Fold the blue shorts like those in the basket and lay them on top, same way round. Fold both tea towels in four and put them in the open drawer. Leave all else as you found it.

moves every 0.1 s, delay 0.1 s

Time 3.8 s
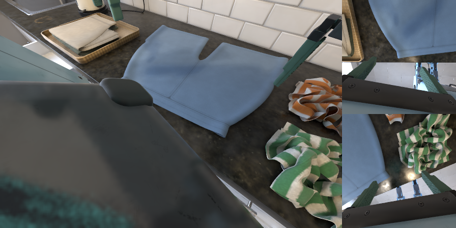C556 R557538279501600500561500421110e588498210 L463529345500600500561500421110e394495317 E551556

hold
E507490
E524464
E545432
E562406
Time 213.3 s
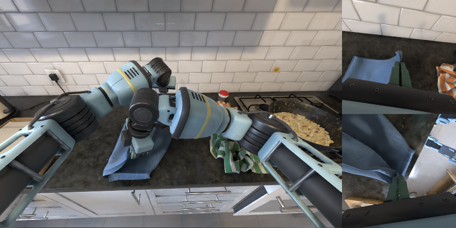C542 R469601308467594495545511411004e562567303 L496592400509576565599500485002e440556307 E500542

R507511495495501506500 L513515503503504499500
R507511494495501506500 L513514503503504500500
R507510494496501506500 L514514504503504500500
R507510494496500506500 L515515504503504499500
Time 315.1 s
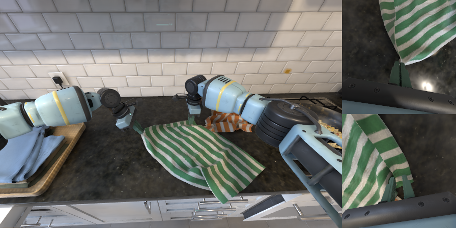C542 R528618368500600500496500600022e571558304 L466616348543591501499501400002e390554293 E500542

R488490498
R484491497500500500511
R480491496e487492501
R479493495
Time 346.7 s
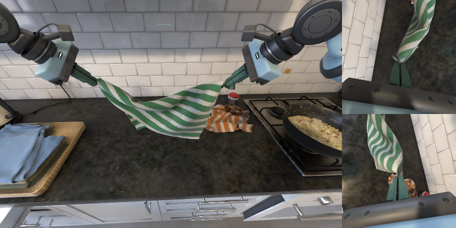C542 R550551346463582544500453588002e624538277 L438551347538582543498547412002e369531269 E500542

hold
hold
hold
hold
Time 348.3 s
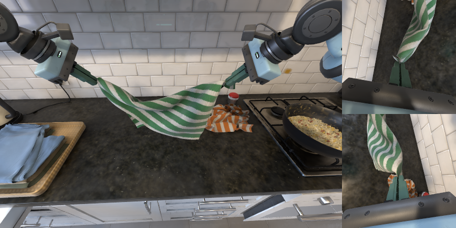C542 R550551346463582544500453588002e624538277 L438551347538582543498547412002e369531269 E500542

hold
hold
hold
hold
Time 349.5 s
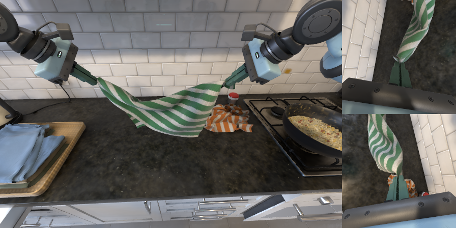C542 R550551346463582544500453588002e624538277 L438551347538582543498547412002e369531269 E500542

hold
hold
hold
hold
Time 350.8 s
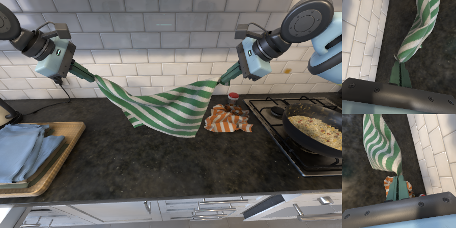C542 R547552354463581546501451587002e620538282 L431551355538581545498549413002e369532270 E500542

R498502506503500500500 L493503507503500500500
R500510501501501500500 L496510501501499500500
R501518496499501499500 L498518496499499500500
R501525492498500499500 L499525492498499501500
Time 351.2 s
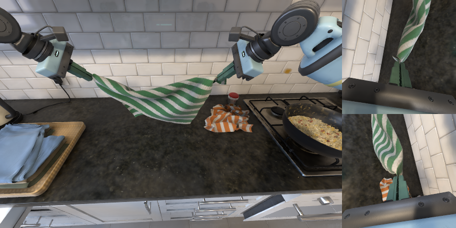C542 R547555356463580548502449586002e620540282 L428555358538580547499551414002e368534269 E500542

R501528489497500499500e507508494 L499528489497500501500
R502528486495501498500 L499527486495500501500
R501524483494501498500 L499525483494499502500
R500524480493501498500 L500524480493499503500
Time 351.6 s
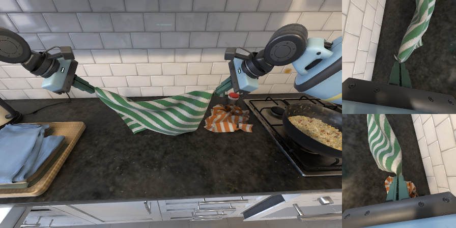C542 R547566351466583544501454589002e622544280 L427566353536583543499546411002e366538266 E500542

R500523478493501498500 L500523478493499502500e495503492
R500522477493501498500 L500522477493499502500e495501491
R500522476493501498500 L500522476493499502500
R500522476492501498500 L500523476492499502500
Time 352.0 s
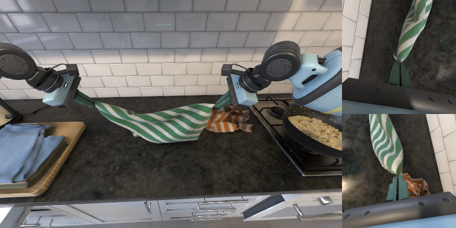C542 R547576342469588535502463593002e624547278 L427576343532588535499537407002e363539263 E500542

R500523476492500498500 L500524476492500502500
R500523475492500497500 L500523475492500502500
R500523474491500497500 L500523474491500503500
R500523474491501498500 L500523474491500503500
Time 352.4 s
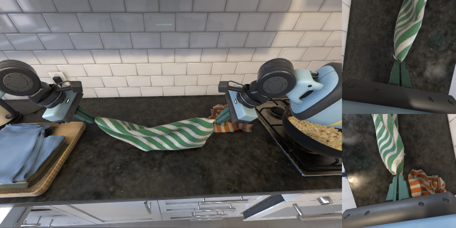C542 R547586331472593525501474597002e626550277 L427587332529593524499526403002e362542260 E500542

R501524473492501498500 L500523474492499502500
R501522473492500498500e503503496 L500522473492499502500
R500521473491500498500 L500521473492500502500
R500520474492500498500 L500521474491500502500
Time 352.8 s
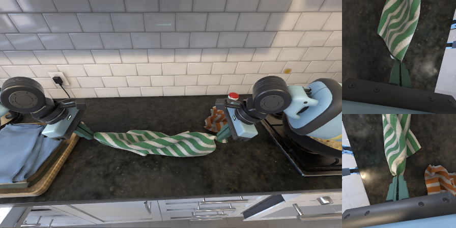C542 R547596320475596513501487599002e627552275 L427596321525596513499514401002e360544257 E500542

R500520474492500497500 L500520475491500502500
R500519475491500497500 L500519474492500503500
R500519475491500498500 L500519474492500503500e499501498
R500519474492500498500 L500519475492500502500
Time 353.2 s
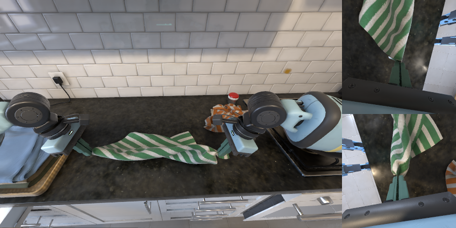C542 R546605308478598501501499600002e627555274 L427605309521598501499501400002e360546256 E500542

R500518473492500498500 L500518475492500502500
R500516474492500497500 L500517474492500502500
R500516476492500497500e499504500 L500516475492500502500
R500510486495500499500 L500509485495500501500
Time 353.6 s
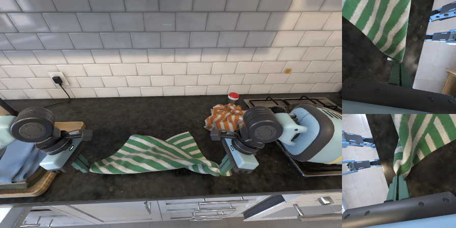C542 R546613297482598490502511599002e627558274 L427613298518598489499489401002e359548254 E500542

L500503495
hold
hold
hold
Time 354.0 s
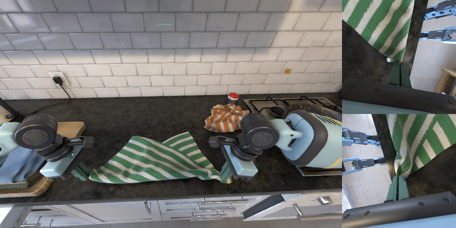C542 R546615295482597487502514599002e627559274 L427615296518597486499486401002e359548254 E500542

hold
R500499500
hold
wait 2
R500500499500500500510
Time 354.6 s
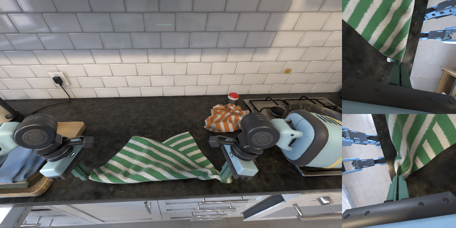C542 R546614295482597487502514599002e627558274 L427615296518597486499486401002e359548254 E500542

R500500499500500500516
R501500500
R501501500499499500509
hold
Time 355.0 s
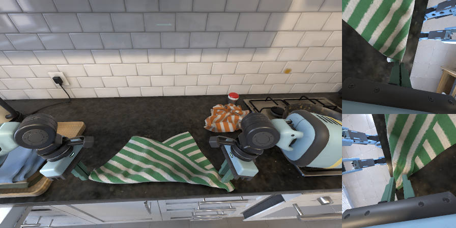C542 R547614295482597487501514599025e628558273 L427615296518597487499486401002e359548254 E500542

R501498500500499499508
R502489502501496499500
R502479505502493499509
R503474508503491499500
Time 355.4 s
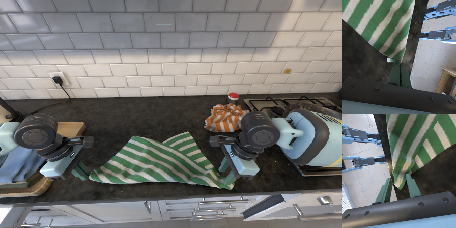C542 R547611295484598486497513599042e627556274 L427615296518597486499486401002e359548254 E500542

R504476511503490499500
R503486513503487499500
R500496514503484499500
R497500515503483499500
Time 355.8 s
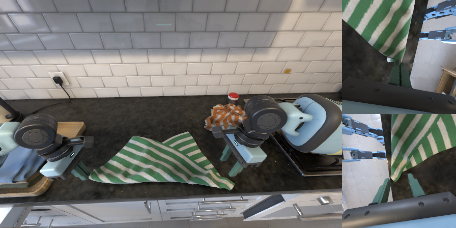C542 R548603300488599488480509597044e625554277 L427615296518597487499486401002e359548254 E500542

R495500517503483499500
R493501519503483499500e486497514
R490502521503483499503
R487502523503484499500
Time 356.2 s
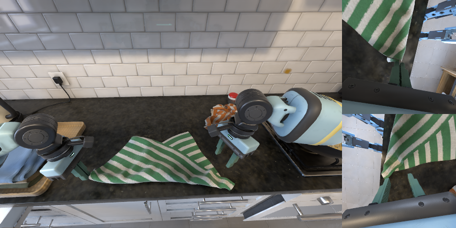C542 R546604308492599490455506589044e619553283 L427615296518597487499487401002e359548254 E500542

R485502525503484499500
R483503527504483499500
R480504529504483499500
R477504531504483499500
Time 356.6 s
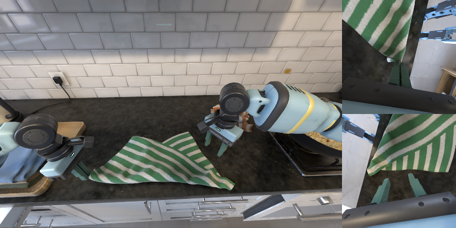C542 R539605319496600493434503575047e609554291 L427615296518597486499486401002e359548254 E500542

R475505532503483499500
R473506534503483499500e466498518
R472507536504483500503e463498516
R470508538504483500500e460500515
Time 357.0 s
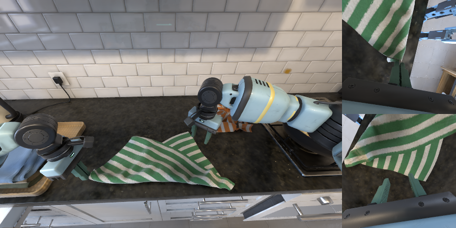C542 R528607333499600496417502556048e594553299 L427615296518597486499486401002e359548254 E500542

R470508537504485499500
R481507523502491499500
hold
R501500501501500501500
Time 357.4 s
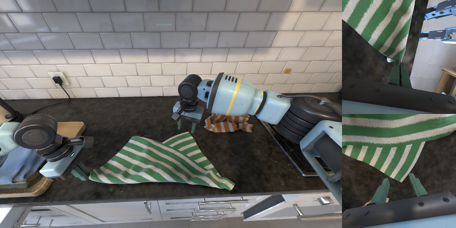C542 R519609346501600499408501540050e582554303 L427615296518597486499486401002e359548254 E500542

R501500500
R500500500
hold
R500502500
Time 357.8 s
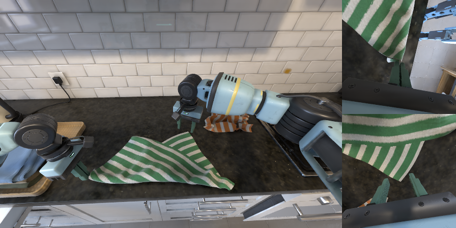C542 R519610346500600500408500540050e582554303 L427615296518597487499486401002e359548254 E500542

R502513500
R504524500
R504527500500500501500
R502522501
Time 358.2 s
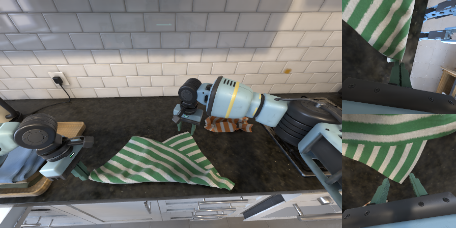C542 R520616346500600500408500540050e583558302 L427615296518597486499486401002e359548254 E500542

R501516500
R500512500
R500510500
R500509500
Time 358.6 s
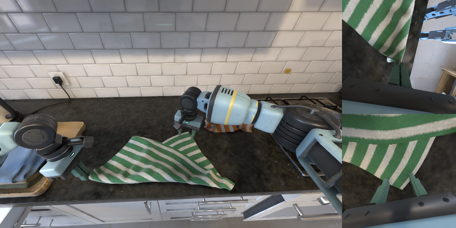C542 R520623346500600500408500540050e583562302 L427615296518597487499486401002e359548254 E500542

R500506500
R500504500
R500504500500500500497
R500504500500500500509
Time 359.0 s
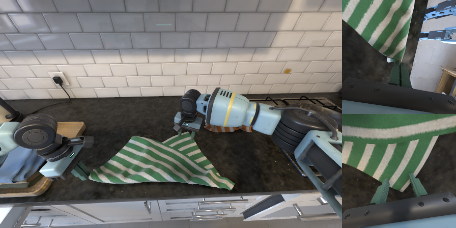C542 R520625346500600500409500540050e582562302 L427615296518597487499487401002e359548255 E500542

hold
hold
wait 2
R500504500500500500494
hold
